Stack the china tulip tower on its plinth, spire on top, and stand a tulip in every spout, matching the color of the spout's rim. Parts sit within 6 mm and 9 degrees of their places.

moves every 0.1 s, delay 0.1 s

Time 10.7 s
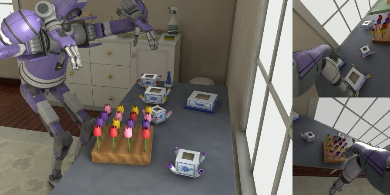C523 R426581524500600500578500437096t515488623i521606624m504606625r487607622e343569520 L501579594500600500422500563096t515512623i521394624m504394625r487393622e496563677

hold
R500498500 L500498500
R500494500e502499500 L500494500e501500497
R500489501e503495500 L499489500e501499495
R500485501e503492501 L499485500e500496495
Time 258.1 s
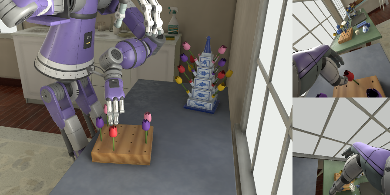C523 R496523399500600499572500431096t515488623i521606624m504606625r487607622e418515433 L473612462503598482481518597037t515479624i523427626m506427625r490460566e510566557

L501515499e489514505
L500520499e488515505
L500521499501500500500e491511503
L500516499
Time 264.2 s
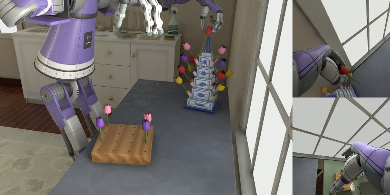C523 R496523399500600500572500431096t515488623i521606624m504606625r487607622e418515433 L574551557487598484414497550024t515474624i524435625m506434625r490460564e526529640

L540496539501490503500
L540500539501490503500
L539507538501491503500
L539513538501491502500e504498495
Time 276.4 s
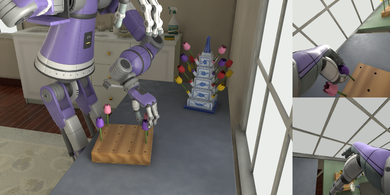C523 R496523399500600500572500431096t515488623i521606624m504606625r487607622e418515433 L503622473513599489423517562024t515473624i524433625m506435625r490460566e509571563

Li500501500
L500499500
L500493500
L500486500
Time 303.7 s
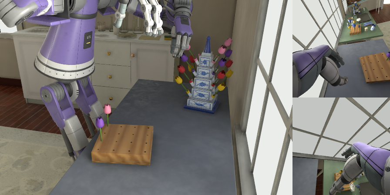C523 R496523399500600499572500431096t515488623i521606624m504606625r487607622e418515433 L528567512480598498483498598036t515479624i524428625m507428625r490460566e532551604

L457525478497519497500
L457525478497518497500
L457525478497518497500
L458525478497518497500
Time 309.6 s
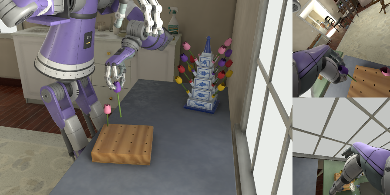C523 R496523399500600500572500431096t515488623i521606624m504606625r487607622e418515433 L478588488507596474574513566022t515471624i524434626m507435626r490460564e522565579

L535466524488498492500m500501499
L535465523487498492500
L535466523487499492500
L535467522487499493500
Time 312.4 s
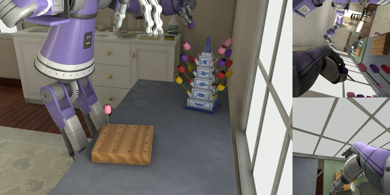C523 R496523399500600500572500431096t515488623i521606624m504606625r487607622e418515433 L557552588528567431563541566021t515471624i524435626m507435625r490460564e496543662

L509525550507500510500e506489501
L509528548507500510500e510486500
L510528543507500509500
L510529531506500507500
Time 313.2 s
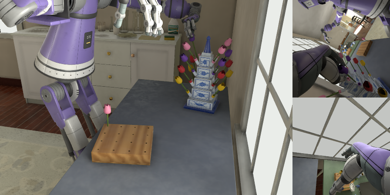C523 R496523399500600499572500431096t515488623i521606624m504606625r487607622e418515433 L565573617514579441554544572021t515471624i524435626m507435625r490460564e503536660

hold
L500501499
Lt500498500
hold
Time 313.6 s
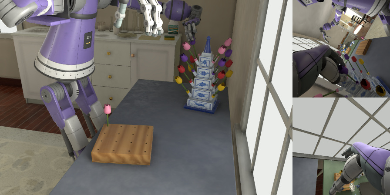C523 R496523399500600499572499431096t515488623i521606624m504606625r487607622e418515433 L565576615514580441554543572021t515471624i524435626m507435625r490460564e504537659

L500501500
L500503499
L500505498
L500505497
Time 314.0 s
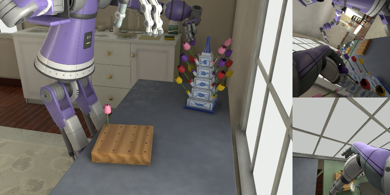C523 R496523399500600499572500431096t515488623i521606624m504606625r487607622e418515433 L565577615514580441554543572021t515471624i524435626m507435625r490460564e504538659

L500505497
L500504498
L500503498
L501503498
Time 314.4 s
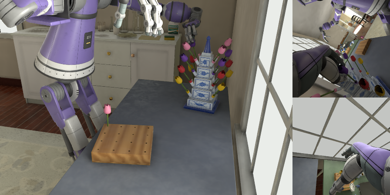C523 R496523399500600499572500431096t515488623i521606624m504606625r487607622e418515433 L565579614514580441554543572021t515471624i524435626m507435625r490460564e504539658

L501503498
L501503498
L501504498
L501505497
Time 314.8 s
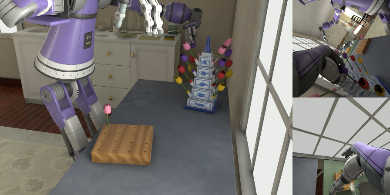C523 R496523399500600499572500431096t515488623i521606624m504606625r487607622e418515433 L566580613514580441554543572021t515471624i524435626m507435625r490460564e504540658

L501505497
L501504497
L501504497
L501505497
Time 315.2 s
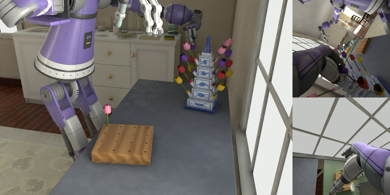C523 R496523399500600499572500431096t515488623i521606624m504606625r487607622e418515433 L566582611514580441554543572021t515471624i524435626m507435625r490460564e505542657

L501505497
L501505497
L501504497
L501504497
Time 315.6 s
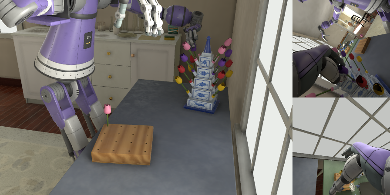C523 R496523399500600499572500431096t515488623i521606624m504606625r487607622e418515433 L566584610514580441554543572021t515471624i524435626m507435625r490460564e505543656

L501503498
hold
hold
hold
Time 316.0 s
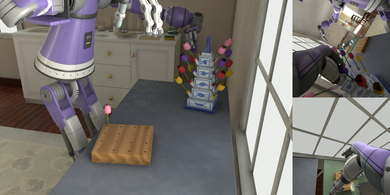C523 R496523399500600499572500431096t515488623i521606624m504606625r487607622e418515433 L567585609514580441554543572021t515471624i524435626m507435625r490460564e506545655

Lt500499500
L500501500t500499500m500501500
Lt500501500i500499500m500499500
Lt500502500i500498500m500498500
Lt500503500i500497500m500497500
Lt500503500i500496500m500496500
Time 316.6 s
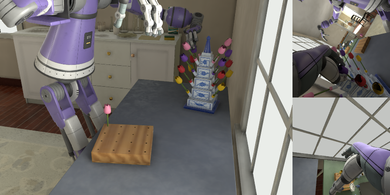C523 R496523399500600499572500431096t515488623i521606624m504606625r487607622e418515433 L567585609514580441554543572023t515472624i524434626m507435625r490460564e506545655

Lt500506500i500494500m500494500r500500501
hold
hold
Lr500500501
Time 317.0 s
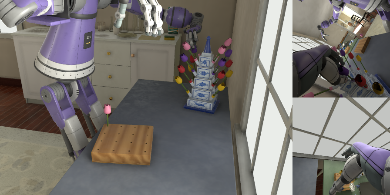C523 R496523399500600499572500431096t515488623i521606624m504606625r487607622e418515433 L567585609514580441554543572034t515477624i524428626m507429625r490460565e506545655

hold
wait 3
L499496502i500501500
L498489507
L492482508501500500500
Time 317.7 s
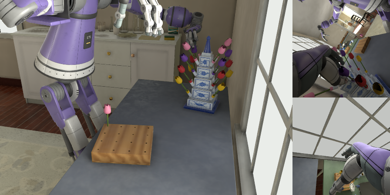C523 R496523399500600500572500431096t515488623i521606624m504606625r487607622e418515433 L567584610514580441554543572036t515479624i524427626m507428625r490460566e506544655

L482477504502500501500e482485517
L472483490504501502500e475500515
L466498473505502502500
L463509462506502501500
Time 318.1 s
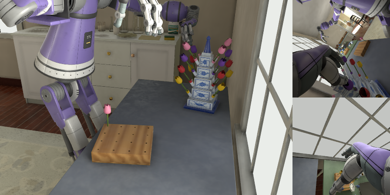C523 R496523399500600499572499431096t515488623i521606624m504606625r487607622e418515433 L558577609512583445554541574036t515479624i524428626m507428625r490460566e499540661

L463510459506502501500
L463511458506502502500e484508504
L463511457505502502500e490503503
L463512457505502502500e495500502
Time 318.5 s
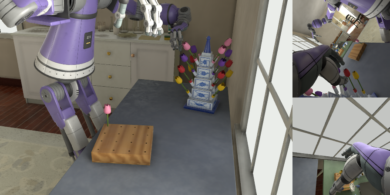C523 R496523399500600500572500431096t515488623i521606624m504606625r487607622e418515433 L542582592510588453555535576036t515479624i524428626m507428625r490460566e490546663

L463512457505502502500e500497501
L463512457506502502500e509493499
L463512456506502502500e518488497
L463513456506502502500e524488494
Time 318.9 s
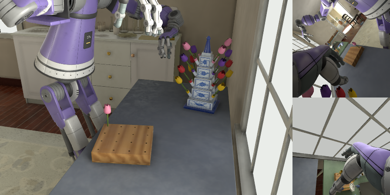C523 R496523399500600499572500431096t515488623i521606624m504606625r487607622e418515433 L525587574506592461557529577036t515479624i524428626m507428625r490460566e490544664

L464512459505501502500e523502487
L463512459506501502500e518524480
L463513458506502502500
L463512455506502501500
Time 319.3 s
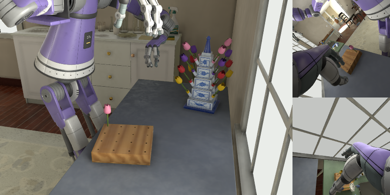C523 R496523399500600499572500431096t515488623i521606624m504606625r487607622e418515433 L509593557503595470557523578036t515479624i524428626m507428625r490460566e499545659

L463512455506502501500
L464511457506502501500
L463512457506502502500
L462512458506502502500
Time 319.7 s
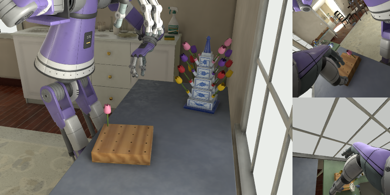C523 R496523399500600499572500431096t515488623i521606624m504606625r487607622e418515433 L493598538500598479560517578036t515479624i524428626m507428625r490460566e503567640

L463512458506501502500
L463512457506501501500e490532441
L463511458505502501500e487526441
L464512459505502502500e486520445
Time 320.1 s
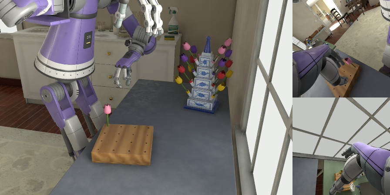C523 R496523399500600499572500431096t515488623i521606624m504606625r487607622e418515433 L477603521498599488561511578036t515479624i524428626m507428625r490460566e501582616

L467514462505501502500e485514452
L475516471504501501500e486508466
L484516483
L493513493
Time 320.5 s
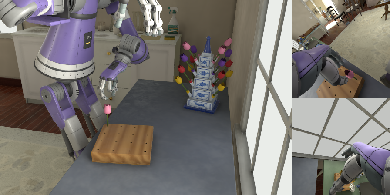C523 R496523399500600499572499431096t515488623i521606624m504606625r487607622e418515433 L465610507496600495563507578036t515479624i524428626m507428625r490460566e495589595

L498507498500500500500
hold
hold
hold
L501505500
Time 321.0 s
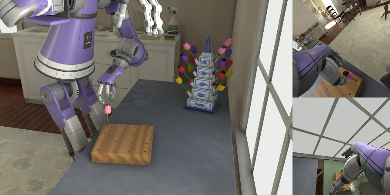C523 R496523399500600500572500431096t515488623i521606624m504606625r487607622e418515433 L463612506496600495563506578036t515479624i524428626m507428625r490460566e493589594

L501512500
L500518500
L500520500
L500518500
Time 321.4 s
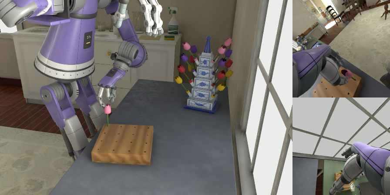C523 R496523399500600499572500431096t515488623i521606624m504606625r487607622e418515433 L464616506496600495563507578036t515479624i524428626m507428625r490460566e492590595

L500513500
L500507500
hold
hold
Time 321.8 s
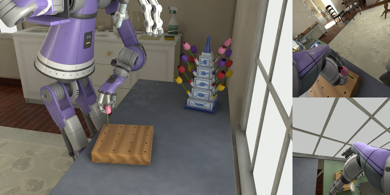C523 R496523399500600499572500431096t515488623i521606624m504606625r487607622e418515433 L464622506496600495563507578036t515479624i524428626m507428625r490460566e491590597

Lt500497500i500505500m500503500
Lt500495500i500507500m500505500
Lt500495500i500507500m500505500
Lt500495500i500506499m500505500
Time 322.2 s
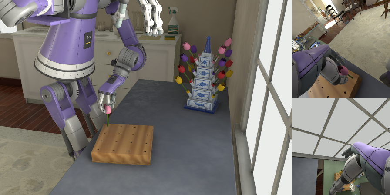C523 R496523399500600499572500431096t515488623i521606624m504606625r487607622e418515433 L464622506496600495563507578028t515475624i524433626m507431625r490460566e491590597

Lt500496500m500505500
Lt500498500m500505500
Li499502500m500500499
Lr500500499
hold
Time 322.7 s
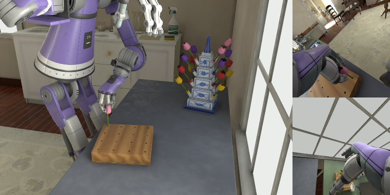C523 R496523399500600499572500431096t515488623i521606624m504606625r487607622e418515433 L464622506496600495563507578023t515473625i524436626m507435625r490460566e491590597

hold
L500499500r500500499
L500493500
L500486500
L500478500
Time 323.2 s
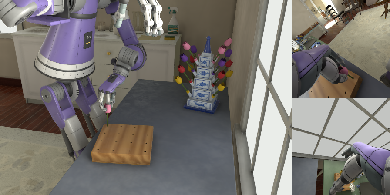C523 R496523399500600499572500431096t515488623i521606624m504606625r487607622e418515433 L464620506496600495563507578023t515473625i524437626m507434625r490460564e491590596

L500474500
L500477500
L500483500
L500491500
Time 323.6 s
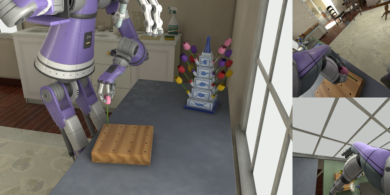C523 R496523399500600499572500431096t515488623i521606624m504606625r487607622e418515433 L464611506496600495563506578023t515473625i524437626m507434625r490460564e494589594

hold
hold
Lt500497499i500502499m500501500
L500499500
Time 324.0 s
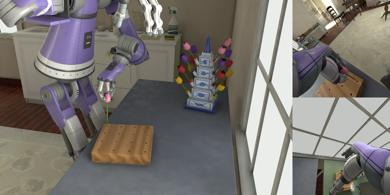C523 R496523399500600500572500431096t515488623i521606624m504606625r487607622e418515433 L464609506496600495563507578023t515473625i524437626m507434625r490460564e494589593

L503492502499500501500
L508485505498499501500i500502500
L521482513495497502500t500498500
L533481521493496503500
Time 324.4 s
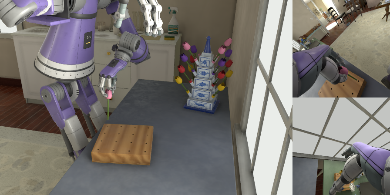C523 R496523399500600500572500431096t515488623i521606624m504606625r487607622e418515433 L466605507495600493562509578022t515472624i524437626m507435625r490460564e496588594

L540481527492495504500e511490544
L543480530491494504500e508487548
L541480533491493503500
L539480535492493502500
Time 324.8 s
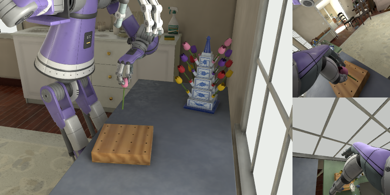C523 R496523399500600500572500431096t515488623i521606624m504606625r487607622e418515433 L483596518490597479554523581022t515473625i524437626m507435625r490460564e501584611

L537479538494493501500
L535479540494493500500
L532479541495494500500
L530480543495494500500e490466549
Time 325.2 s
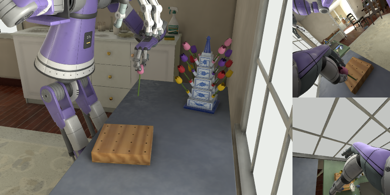C523 R496523399500600500572500431096t515488623i521606624m504606625r487607622e418515433 L499587534492595469546531583021t515473625i524437626m507435625r490460564e502573634

L530479544496493500500e485463548
L529480545496493499500e480463543
L528479544496493499500e474472534
L528480545496493499500e469487523
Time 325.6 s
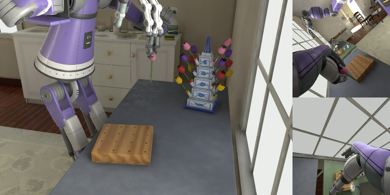C523 R496523399500600500572500431096t515488623i521606624m504606625r487607622e418515433 L512578552496592462538537585021t515473625i524437626m507435625r490460564e497558653

L529480545496493499500
L529480546496493500500
L528481545497493500500
L528481545497492500500
